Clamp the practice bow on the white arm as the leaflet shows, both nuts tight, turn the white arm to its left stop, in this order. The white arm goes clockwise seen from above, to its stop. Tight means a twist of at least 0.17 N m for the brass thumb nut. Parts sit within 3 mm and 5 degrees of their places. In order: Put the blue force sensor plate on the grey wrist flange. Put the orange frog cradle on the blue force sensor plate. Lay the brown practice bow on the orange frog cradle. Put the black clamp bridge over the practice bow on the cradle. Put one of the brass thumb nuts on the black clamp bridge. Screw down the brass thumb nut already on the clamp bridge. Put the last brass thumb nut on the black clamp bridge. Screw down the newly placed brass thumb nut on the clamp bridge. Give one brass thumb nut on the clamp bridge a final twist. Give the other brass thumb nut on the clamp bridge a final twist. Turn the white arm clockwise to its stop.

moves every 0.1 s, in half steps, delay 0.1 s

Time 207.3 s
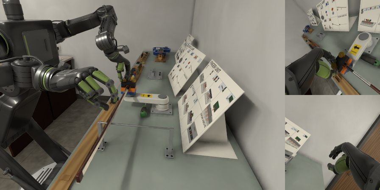C525 R478553345569570481567428482020t515529624i523564625m507565625r490540566l478539559e363526321 L477576464500600500445500417018t515470624i524438625m506437625r490460565l479461559e452503513

Lt501484495i499508497m500507497l501500497
L498498501500518500500t502481494i498510497m500509497r500500497l500500498e496490507
L496498501498550499500i498510497m499510496r500500497l500500498
L495496503498572499500t502481493r500500497l500500498
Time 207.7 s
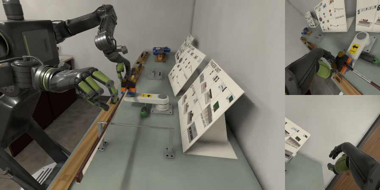C525 R478553345569570481568428482020t515529624i523564625m507565625r490540566l478539559e363526321 L476576464500600500431500427016t516468624i524438625m506437625r490460561l479460556e451502516

L495496503498580499500t501481493i498511496r500500497l500499498
L498496501498582499500t500478492i498513496m500512495l500499498e484492564
L496496501500580500500t500476490i498515495m500513494r500499498l500499498
L495496503501580498500t500474490m500514494r500499498l500499498
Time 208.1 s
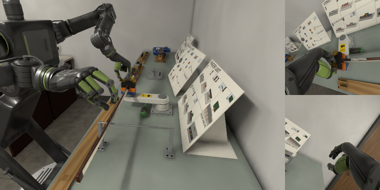C525 R478553345569570481567428482020t515529624i523564625m507565625r490540566l478539559e363526321 L476576464499600500402500479015t517468623i524438625m505438625r491460558l479459553e448500530

L495496503498580499500i497515494l500499498
L497496503498578499500r499499499e471510573
L497496503498580499500r499499499
L497496503498578499500
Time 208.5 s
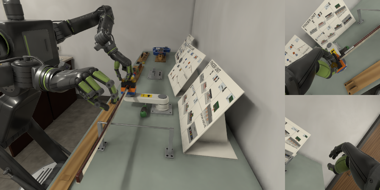C525 R478553345569570481568429482020t515529624i523564625m507565625r490540566l478539559e363526321 L476576464500600501407500537015t517467624i523437625m505438625r490459557l478458551e442503545

L497496503498576499500t499476489m501514493r500498499e475504543
L497496503498572499500
L498494501498566499500t497476490
L498494501498562499500e497524516
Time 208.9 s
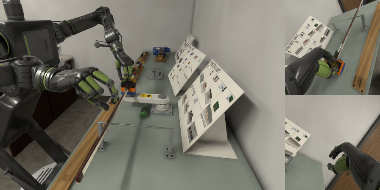C525 R478553345569570481568428482020t515529624i523564625m507565625r490540566l478539559e363526321 L476576465500600501440500580014t519467623i523437625m505438625r490457556l478458551e438504552

L496494501498542499500t494476490
L496494501498518501500
hold
L496498501501498498500t492476490
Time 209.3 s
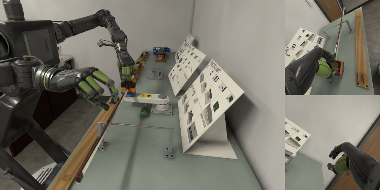C525 R478553345569570481568428482020t515529624i523564625m507565625r490540566l478539559e363526321 L476576465500600500456500590014t520467623i523437625m505438625r490457556l478458551e438507554

L496498501501498498500
Lt491476490
hold
Lt490476489
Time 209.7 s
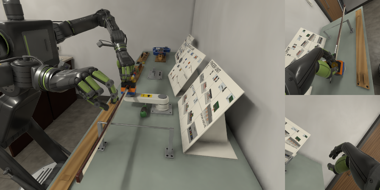C525 R478553345569570481568428482020t515529624i523564625m507565625r490540566l478539559e363526321 L476576464501600500455501589015t519467623i523437625m506439625r490457556l478458551e438507554

Lt493483494i499511497m500509496
L496496501500490500500t498495499i500503499m500503499
L496496501500482500500t501501500i500499500m500499500
L496496501500482500500t501503500i499497500m500496500
L496492501499484502500t500504500i499496500m500495500
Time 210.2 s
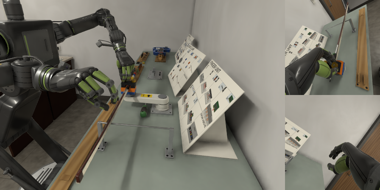C525 R478553345569570481568428482020t515529624i523564625m507565625r490540566l478539559e363526321 L476576464501600500447501585018t519469624i524435625m505437625r490457556l478458551e438506553

L498488501499488502500
L499486502500492500500t500502500i500499500
Lt498502500m501499500r500501502l500500502
L497496503500498500500t497502500i501500500m501499500r500502506l500501503
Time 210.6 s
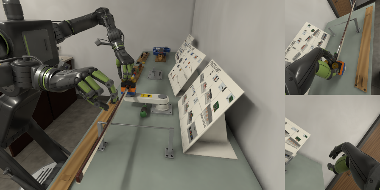C525 R478553345569570481567428482020t515529624i523564625m507565625r490540566l478539559e363526321 L476574464501600500440501580025t519472624i523432625m505433625r490457556l478458551e438504553

Lr500501504l501503504
Lt498501500r500503504l500501503
L501496502t498502501i500499500m500499500r500502504
L506482500500494500500l500500502
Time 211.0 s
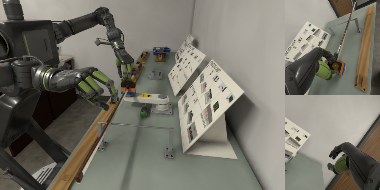C525 R478553345569570481568428482020t515529624i523564625m507565625r490540566l478539559e363526321 L476574464500600500440500580027t516474624i524432625m506432625r490460562l478460556e438504553

L515472498500488500500t499501500i500499500m500499500
L531478494500478500500r500499502l500500502e509480477
L543492494500470500500l500500502e516482465
L548504493499466502500
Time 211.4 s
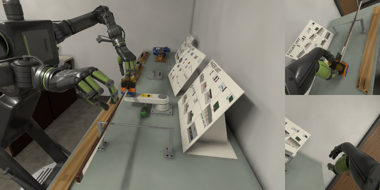C525 R478553345569570481567428482020t515529624i523564625m507565625r490540566l478539559e363526321 L481570463500600500431500572030t515476624i524431625m506431625r490460565l478460558e439501549

L541514495499470502500t500499500i500501500m500501500l501501501
L523520498500482500500t500495499i500503499m500503499r500500499
L506524502t500496500i500505500m500505500r500500501
L497518503t500497500m500505500
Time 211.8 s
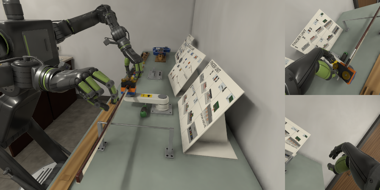C525 R478553345569570481568429482020t515529624i523564625m507565625r490540566l478539559e363526321 L489573462499600500419499559025t515473624i524433625m506433625r490460565l479461559e442502544

Lt500498501i500503501m500504501r500500501
L498500501t500497500i500505500m500499500
Lt500496501i500506500
Lt500499500i500502499m500502499
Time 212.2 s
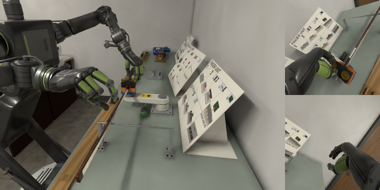C525 R478553345569570481567428482020t515529624i523564625m507565625r490540566l478539559e363526321 L489575462500600500419500559019t515470624i524437626m506435626r490460566l479461559e443503544

L497500503t501488496i499506497m500508497r500500498l500500499
Lt502479492i498510496m500512496r500500497l500500497
Lt502479492i498511496r500500497l501500497
Lm499511496r500500497
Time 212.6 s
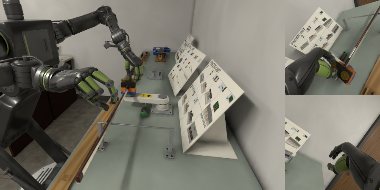C525 R478553345569570481567428482020t515529624i523564625m507565625r490540566l478539559e363526321 L489575462499600500419500559016t516468624i524439625m507436625r490460564l479461557e443503544

Li498511497r500500497l501499498
L499498502500502500500t501480492i498512496m499512495r500500497l500499498
L499498502500510500500t501479492r500500497l500500498
L499498504500518500500m500512495r500500497l500500498
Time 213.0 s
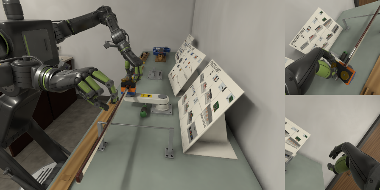C525 R478553345569570481567428482020t515529624i523564625m507565625r490540566l478539559e363526321 L488575462499600500420499560015t516468624i524439625m506437625r490460561l479460555e443503545

L499498504500522500500l500499498
L499498504500524500500t500481494i497510497m500511496r500499498l500499498
L499498504498524499500t500478492i497512496m500512495
L499498504498520499500t499475490i497513495m500513494r499499499l500499499
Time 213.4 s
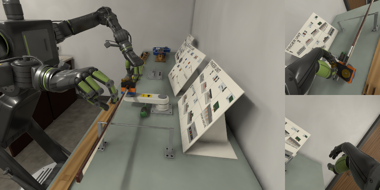C525 R478553345569570481568428482020t515529624i523564625m507565625r490540566l478539559e363526321 L488575462499600500431499573015t518468624i524439625m506437625r491460558l479460552e442505546

L499500504500512500500t498473488i497516494m500514494r499499499e500502500
Ll500499499
Lr500499499
L499500502t496475489r500499499
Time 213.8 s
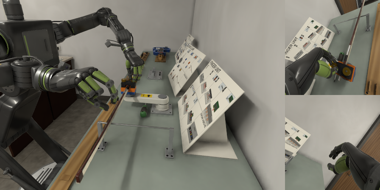C525 R478553345569570481567428482020t515529624i523564625m507565625r490540566l478539559e363526321 L488575462499600500437499577012t520465623i524439625m506437625r490459557l478458551e442505546

L499504504500502500500t500478490i498512495m499514493r500498499
L499506504500510500500
L498506506500518500500
L498506506500522500500
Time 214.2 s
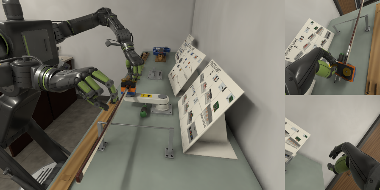C525 R478553345569570481567428482020t515529624i523564625m507565625r490540566l478539559e363526321 L488574462499600500441500581008t518463622i523443624m506438625r490457556l478458551e442506547

L498506506500524500500
L499506504500524500500
L499506504500522500500
hold
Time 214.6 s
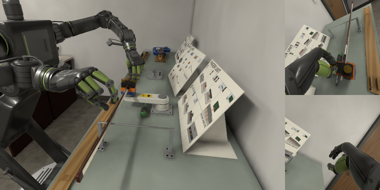C525 R478553345569570481567428482020t515529624i523564625m507565625r490540566l478539559e363526321 L489574462499600500455500590007t520463622i523443624m505439624r490457556l478458551e443511548

hold
L499506504500502500500
L499506504500510500500
L499506504502516501500
